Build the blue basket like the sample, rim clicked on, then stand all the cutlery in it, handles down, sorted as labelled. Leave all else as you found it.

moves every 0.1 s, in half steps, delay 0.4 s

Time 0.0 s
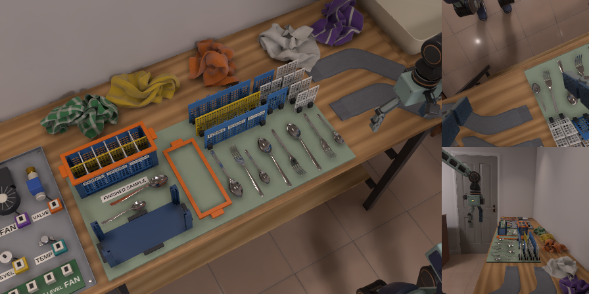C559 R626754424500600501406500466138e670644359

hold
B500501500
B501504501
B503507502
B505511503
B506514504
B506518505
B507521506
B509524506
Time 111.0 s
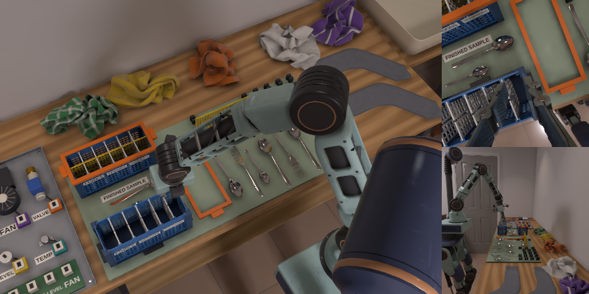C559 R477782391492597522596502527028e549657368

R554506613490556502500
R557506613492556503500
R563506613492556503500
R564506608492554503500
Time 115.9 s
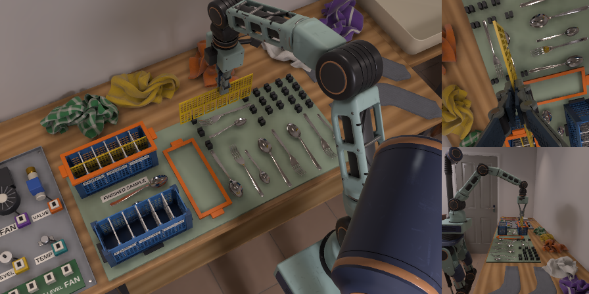C559 R506753446499600501548501412002e563658382

R433488392
R433496392
R435504393
R435512393
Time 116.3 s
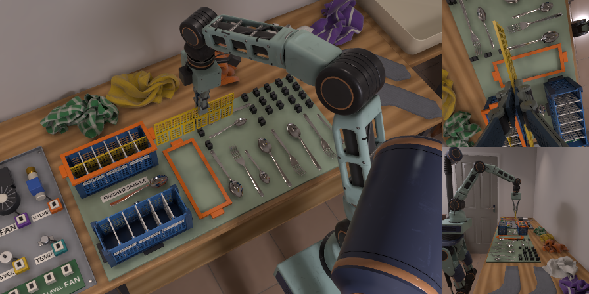C559 R492746422499600500547500412002e560653372

R435518390500498500500
R435526390
R439532400
R450548421501500501500
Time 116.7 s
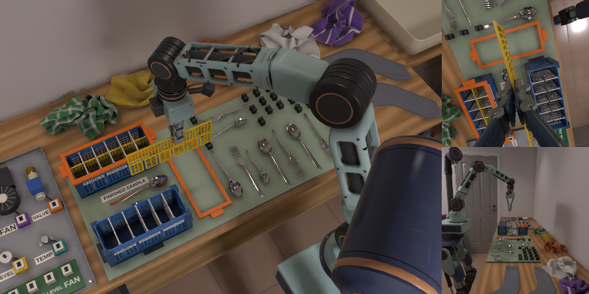C559 R477746399499600500547500412002e554653366

R464562444
R483566471
R497560492
R501542501
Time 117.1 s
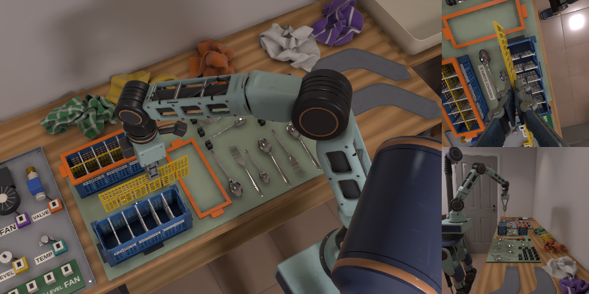C559 R463752376500600500548500412002e544656362

R501526501
R500512500
hold
hold
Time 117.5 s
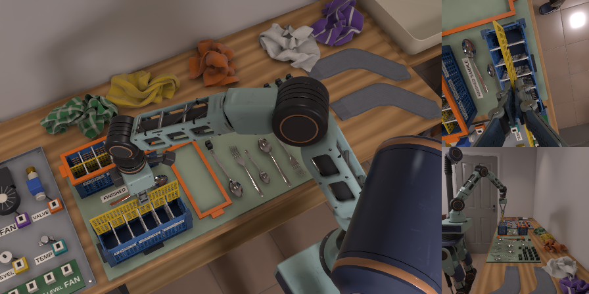C559 R460766370499600501548501412002e539660363

R500494503503500494500
R499492504505500491500
R499498501
R500506500
